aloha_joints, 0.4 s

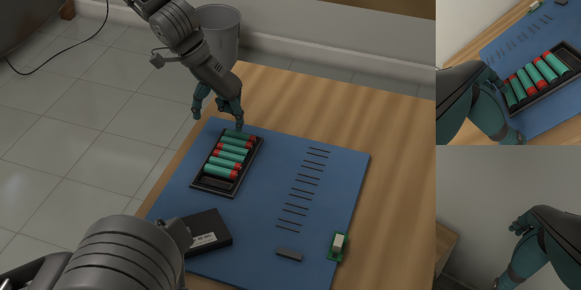R joints 15 38 4 114 36 -89 11, 535 -383 309, 0 0 -100, 100 0 0, 96, tips 15 -12 123, 21 106 124, 4 106 125, -13 107 122. L joints -59 36 3 133 2 -40 34, 223 310 52, -6 0 -100, -100 0 6, 53, tips 15 -1 125, 15 -92 125, 6 -44 74, -10 -40 66. Torso joints 504. Camera 578 -591 830, -28 70 -66, 93 36 -1
[-1.038, 0.622, 0.058, 2.321, 0.037, -0.706, 0.593, 0.55, 0.015, -0.001, 0.125, 0.015, -0.092, 0.125, 0.006, -0.044, 0.074, -0.010, -0.040, 0.066, 0.258, 0.655, 0.071, 1.986, 0.630, -1.559, 0.195, 1.00, 0.015, -0.012, 0.123, 0.021, 0.106, 0.124, 0.004, 0.106, 0.125, -0.013, 0.107, 0.122, 0.504]

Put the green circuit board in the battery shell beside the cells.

[-1.036, 0.633, 0.063, 2.340, 0.052, -0.735, 0.593, 0.53, 0.015, -0.003, 0.125, 0.015, -0.089, 0.125, 0.006, -0.044, 0.074, -0.010, -0.040, 0.065, 0.258, 0.655, 0.071, 1.986, 0.630, -1.559, 0.196, 1.00, 0.015, -0.012, 0.123, 0.021, 0.106, 0.124, 0.004, 0.106, 0.125, -0.013, 0.107, 0.122, 0.505]
